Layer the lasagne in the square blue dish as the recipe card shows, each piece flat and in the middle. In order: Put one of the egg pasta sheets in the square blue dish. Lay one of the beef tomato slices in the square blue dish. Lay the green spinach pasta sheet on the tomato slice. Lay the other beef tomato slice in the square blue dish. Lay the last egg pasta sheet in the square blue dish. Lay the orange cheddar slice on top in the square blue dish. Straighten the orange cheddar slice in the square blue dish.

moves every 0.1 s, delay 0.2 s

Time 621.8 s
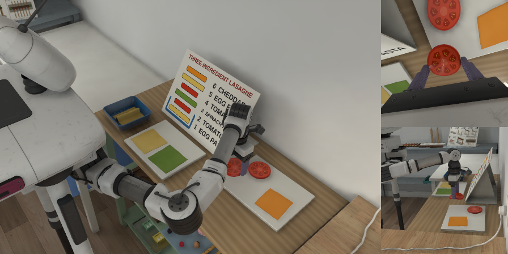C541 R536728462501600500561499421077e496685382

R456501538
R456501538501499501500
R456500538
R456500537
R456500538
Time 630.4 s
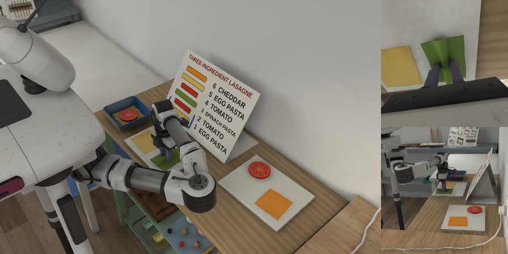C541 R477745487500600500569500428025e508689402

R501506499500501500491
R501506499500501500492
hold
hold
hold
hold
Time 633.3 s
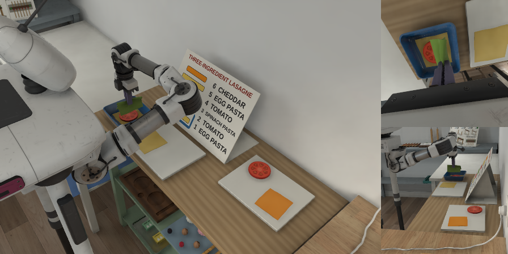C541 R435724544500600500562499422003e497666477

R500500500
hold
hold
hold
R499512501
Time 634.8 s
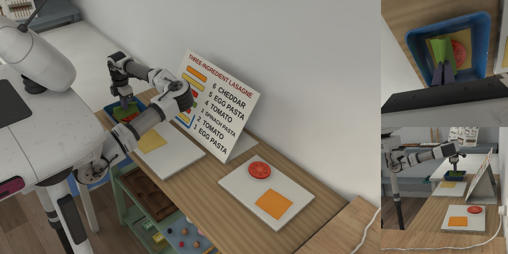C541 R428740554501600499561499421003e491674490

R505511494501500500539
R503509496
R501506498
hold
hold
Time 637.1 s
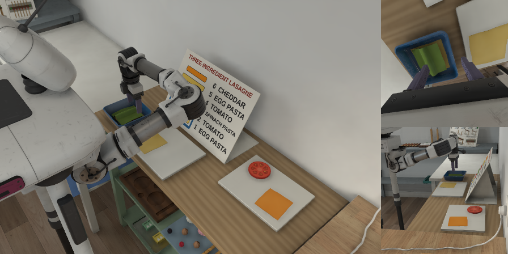C541 R444727540500600500553500415085e501666469

R542501465500507500500
R542501465499507500500
R542501464499507499500
R542500464499507499500
R542500464499507500500
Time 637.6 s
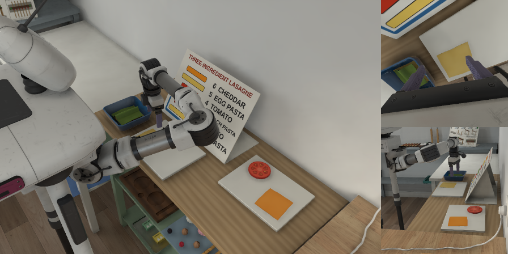C541 R466727521499600501542501409099e509668441

R542501464500507500500
R542501464500507500500
R542500464499507500500
R542500465499507499500
R542501465500507499500
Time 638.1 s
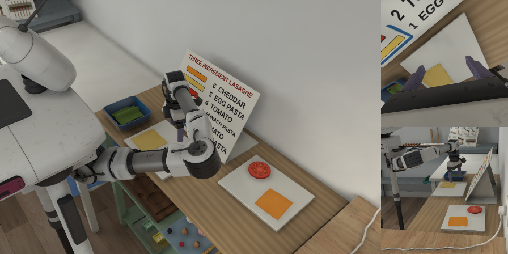C541 R488728502500600501530501405099e508672413

R542500464500507500500
R542500464499507500500
R542500464499507499500
R542501464500507499500
R542501465500507500500
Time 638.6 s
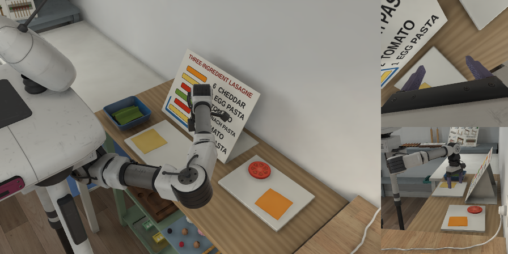C541 R511728483500600500517500401099e502676393

R544500469500507500500
R547500474499507499500
R551500483499507499500
R553499493500507500500
R551499503500507499500
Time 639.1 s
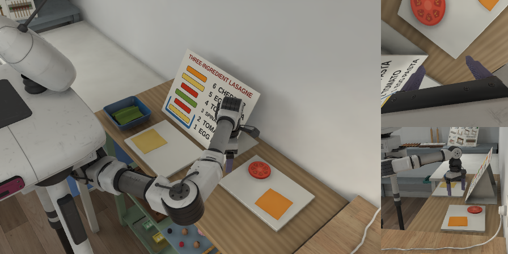C541 R534728467500600500504500400099e497679384

R546499511500507499500
R536499514500507499500
R526499512500507499500
R513499508
R504500504500502499500
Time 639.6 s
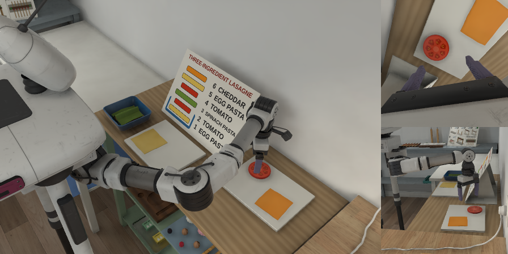C541 R559728468499600500491500400099e504679397

hold
hold
R500512503
R501524505
R501531506
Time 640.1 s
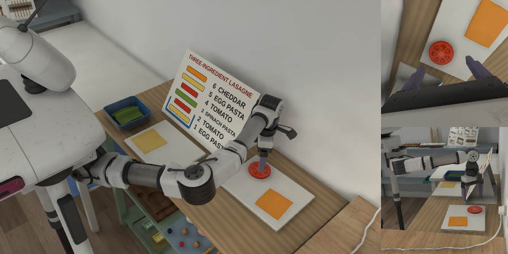C541 R562728470500600500487500401099e506679400

R501530506
R501525504
R501519501
R500512500
R500508500500500500481
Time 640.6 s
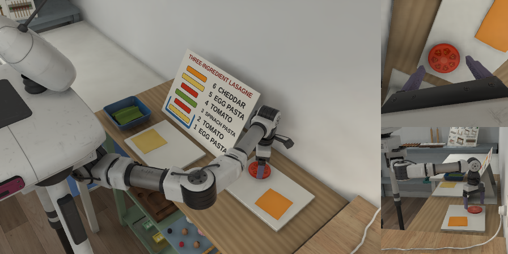C541 R563742472500600500487500401099e507686401

R500505500
R500504500
hold
hold
hold
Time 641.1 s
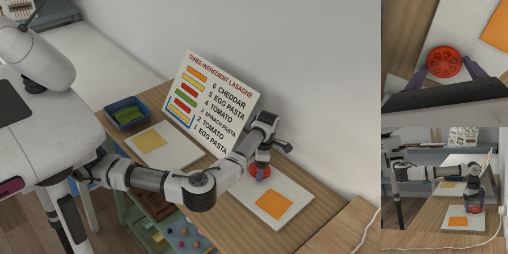C541 R563746473500600500487500401089e507688401

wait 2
R500493500
R500485500
R499472500
R495464499
R481463496500503500500
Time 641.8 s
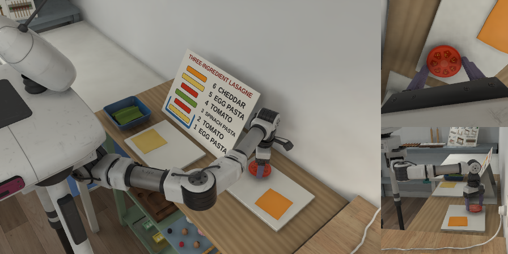C541 R563742472500600500487500401080e507686401

R464470494500506500500
R451483491500507500500
R445495492500507501500
R443501498500508501500
R443502507500508501500
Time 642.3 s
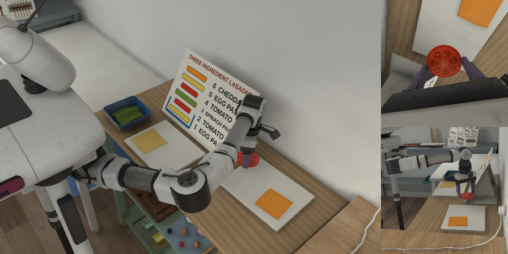C541 R547728469501600500479500402080e502677393

R445501517500508501500
R447501525500507501500
R451502532501507501500
R453501537501508501500
R455500538500508501500
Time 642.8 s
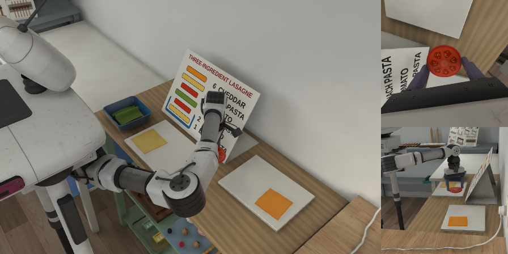C541 R521728475501600499467500406080e498674387

R455500539500507501500
R456500539501507501500
R456500539501508501500
R456500538501508500500
R456500538500507500500e510495549
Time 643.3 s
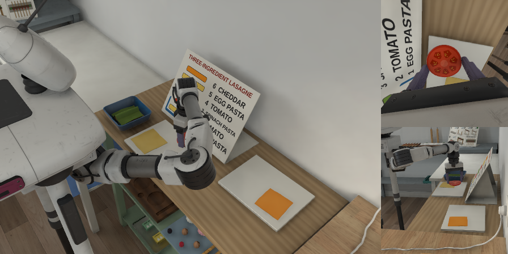C541 R494728496500600500453500412080e505668404

R455500538500507501500e510504553
R456500538501507501500e505502555
R456500538501508500500
R456500538501508500500e497501557
R456500538500507501500e496510559
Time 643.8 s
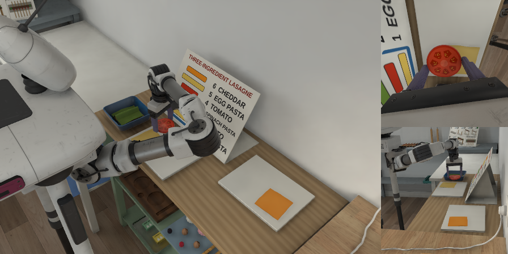C541 R471728516500600500441500419080e509666431

R456500538500507501500e490505558
R456499538501508500500e483497556
R456499538501508500500
R458499536501507500500
R461500533501507500500
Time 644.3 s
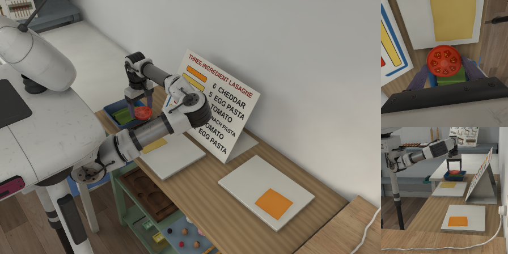C541 R447728536500600500430500429080e504666462

R469499526501507500500
R478499519501507501500
R489500510
R497500503500501500500
R500500500
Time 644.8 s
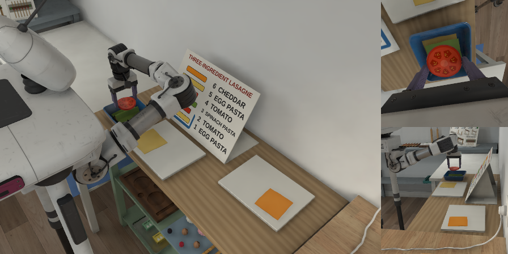C541 R431728550500600500421500438080e493664483

hold
R500502500
R500510501
R501519502
R501525502
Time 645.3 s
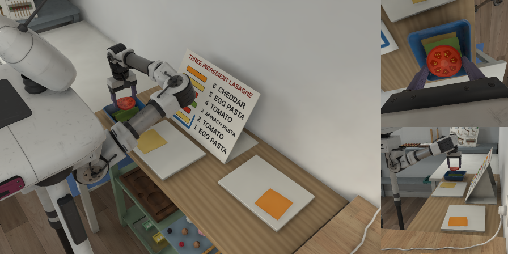C541 R430729550500600500421500438080e492665484

R501526502501501500500
R500523502
R500517501500500500500
R500511500
R501507500500500500513
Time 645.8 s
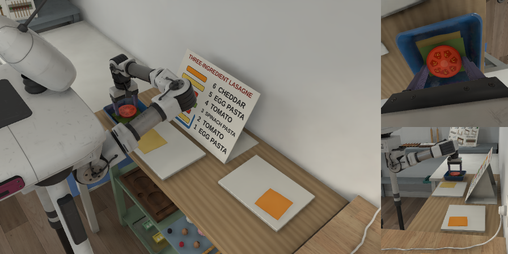C541 R430741551500600500421500439080e493670486

R501504500
R500503500
hold
hold
hold
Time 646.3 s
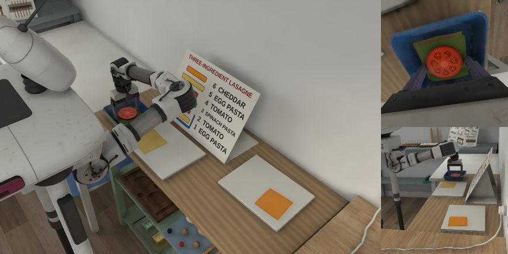C541 R431744551500600500421500439093e493672487

R500492500
R500483500
R500472498
R502466494500500500461
R511469481
R519478467e520499468
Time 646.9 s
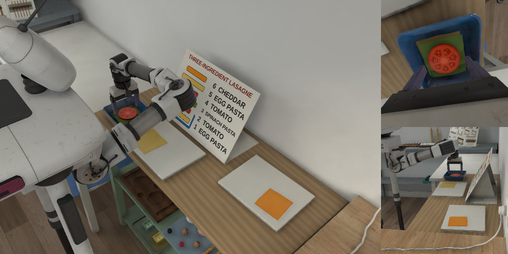C541 R431738551500600500421500439093e493669486

R524489458e527512461
R526497454e526512456
R527501453
R527502453499500500500
R526503455
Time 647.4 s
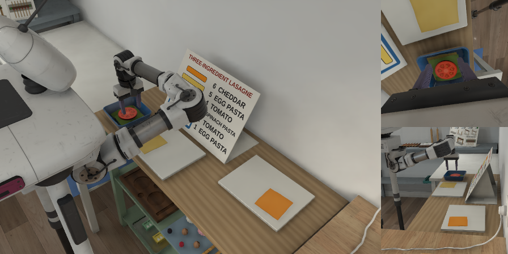C541 R440727534500600501421501439054e503668468

R524502459
R519502467
R513501476
R507501487499500500500
hold
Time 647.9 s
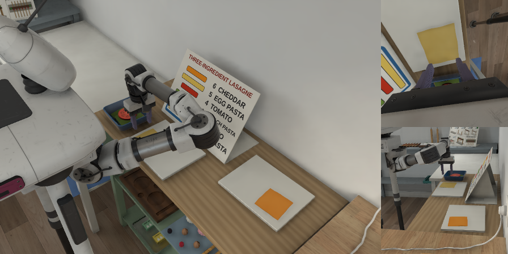C541 R453728512500600501421501439054e510671441

hold
hold
R501512500
R502524501
R503529502
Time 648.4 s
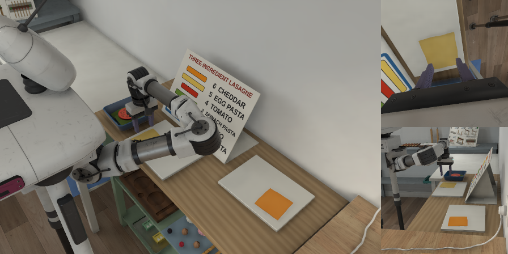C541 R455728509500600500421500439054e511671437

R503529501499499500500
R501525500
R500519500
R500513500
R500509500501500500486
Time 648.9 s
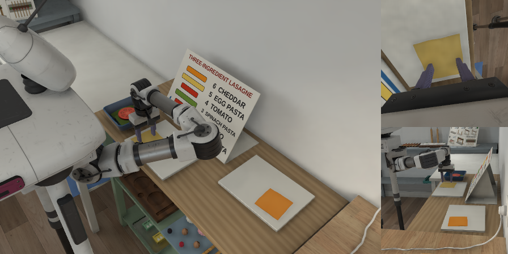C541 R456742509500600499421499438054e512677439

R500506500
R500504500500500500471
R501505501
R501505501500500499490
R501505500500500499490
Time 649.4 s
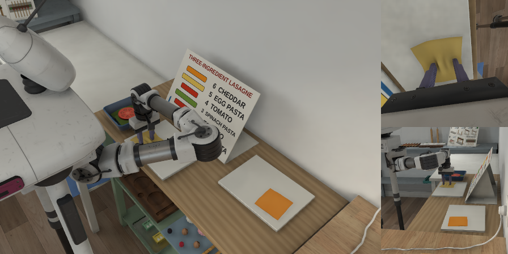C541 R456746509499600500421500438033e512679439

R501504500500500500490
R502505500500500500491
R501505500500500500493
R501505500
hold
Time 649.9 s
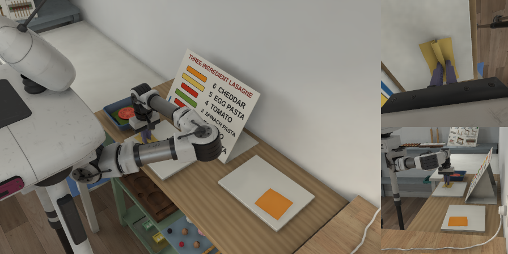C541 R456746509500600500421500438008e512679439

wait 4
R501499500
R500492500
R500478500
R499466501
R497459505
R494458512
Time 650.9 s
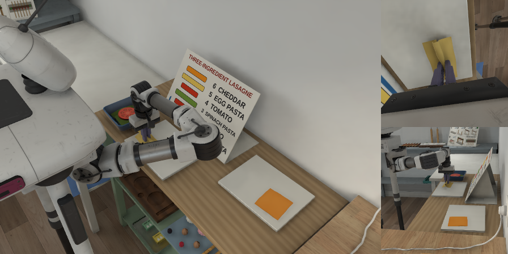C541 R456741509500600500421500438006e512677438

R487468526e493485530
R481482539500501500500e491490545
R479493545
R479498546
R479500547
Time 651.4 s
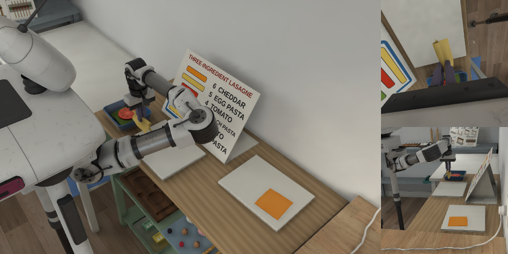C541 R452725517500600500421500438006e508668450

R479501547
R480501545
R481501541501500500500
R485501533
R490501523
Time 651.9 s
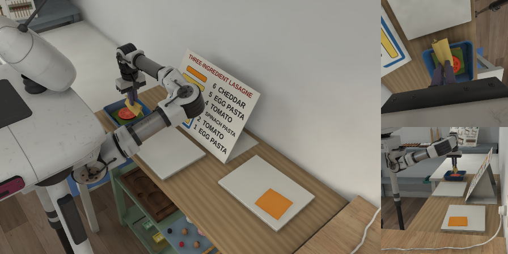C541 R440724544500600499421499439006e498666476

R495501512
hold
hold
hold
hold
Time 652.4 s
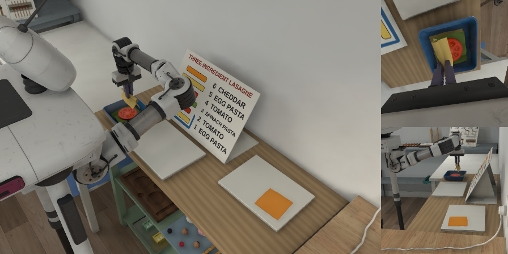C541 R435724555500600499421500439006e492667485

R499508500
R497516498
R492518495
R489516492
R487515490
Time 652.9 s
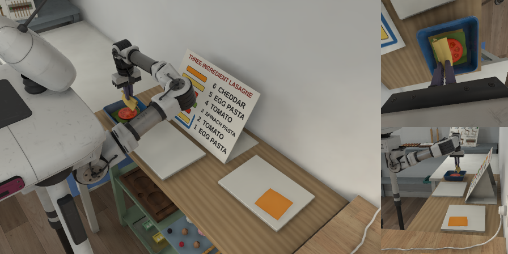C541 R434727554500600500421500439006e493668485

R488514491
R489514491
R490513492
R496513497
R502513502
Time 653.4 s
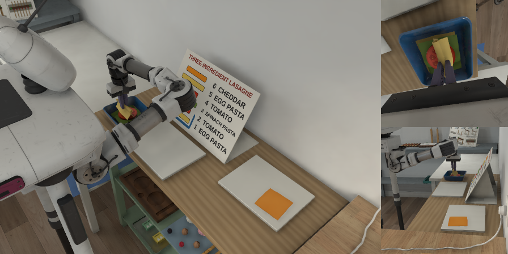C541 R428735549500600500421500439006e493671486

R506512505
R506510505500500500536
R504508503
R502506501
R501504500
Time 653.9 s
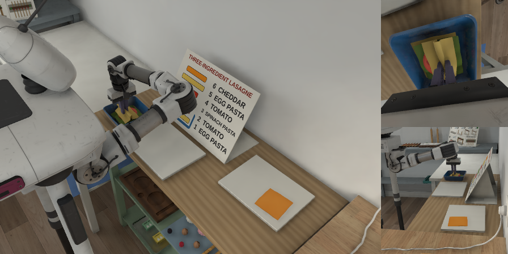C541 R429742550500600500421500439006e493674487

hold
hold
R500502500
hold
hold
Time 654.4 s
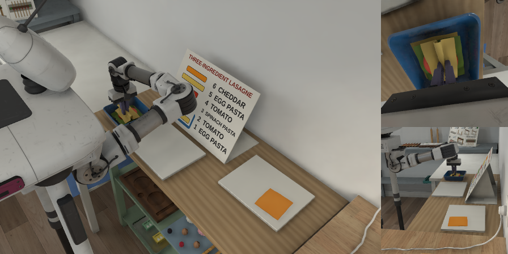C541 R429743550500600500421500439012e493675487

hold
hold
hold
R501495500
R501486499
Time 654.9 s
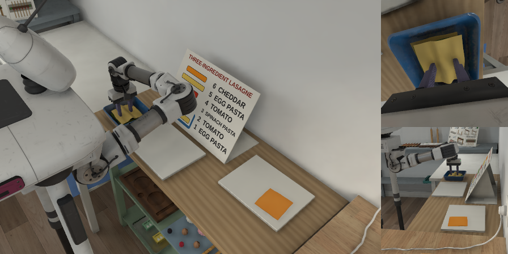C541 R429743550500600500421500439042e493675487

R502473498
R505464494500500500512
R519469484
R532480473500499500500
R540491466e526501454
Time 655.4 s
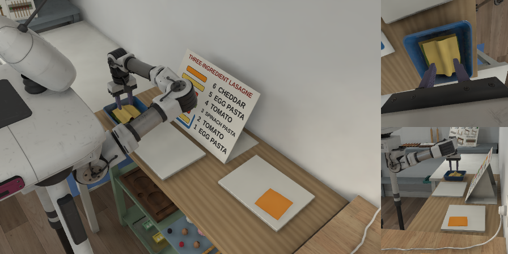C541 R431731548500600500421500439042e494670485

R542497464500499500500
R543501464499499500500
R543501464499498500500
R542501464
R543501464
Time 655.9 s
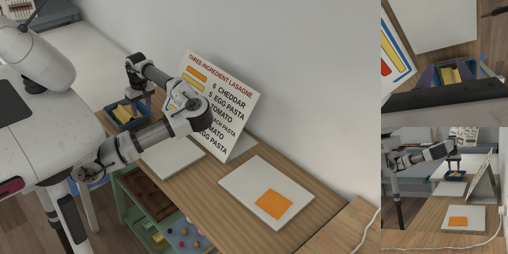C541 R453727530500600501422500437054e506669460

R543501464499499500500
R543501464
R542500464499499500500
R543500464500499499500
R543501463500499499500
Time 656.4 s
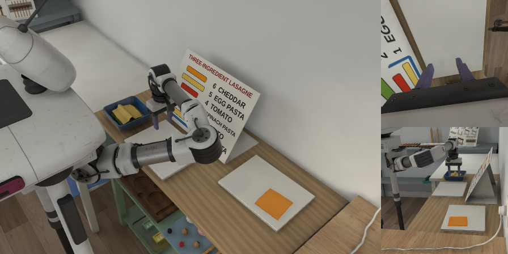C541 R475728512499600500423500436054e511673431

R542501463499499500500
R542500464499498500500
R543500464
R543500464
R542501464500499499500
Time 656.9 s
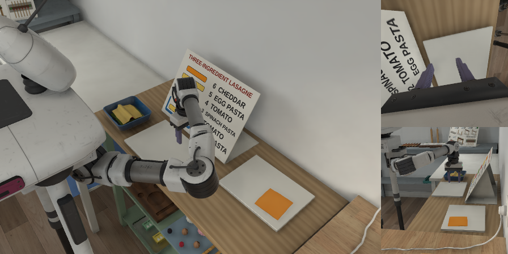C541 R495728494499600500425500434054e507679405

R542501464
R543500464499499500500
R543500464499499500500
R542501464e487498480
R542500463500499499500e486490482
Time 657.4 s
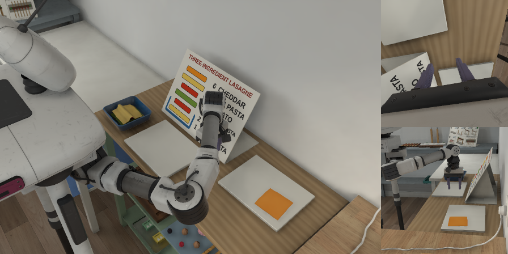C541 R521728474499600500427500432054e500683388

R542499464500498499500e489491487
R543500464e493499491
R543501464e496503494
R542500463499499499500e498502497
R541499464499498499500e500501500
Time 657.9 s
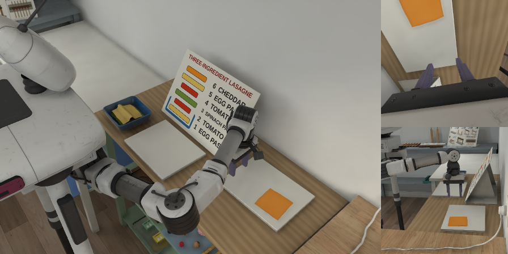C541 R543728455499600501428500431054e494681380

R540500466e502502502
R537500469
R530500475500499499500
R521500482
R512500491
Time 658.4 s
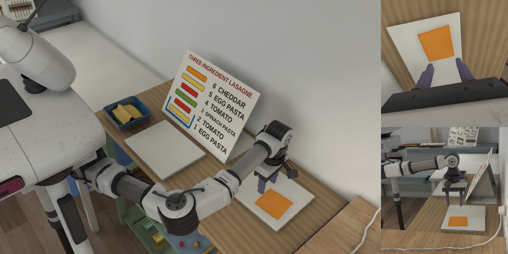C541 R564728437499600500429500429054e495682380

hold
hold
hold
R500511501500499500500
R500523502
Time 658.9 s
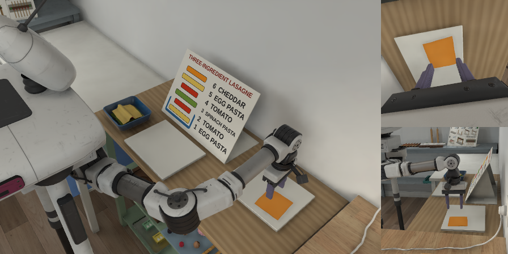C541 R569728433500600500430500429054e496683381

R499530503499499500500
R499529503
R500524502
R500519500
R500515500
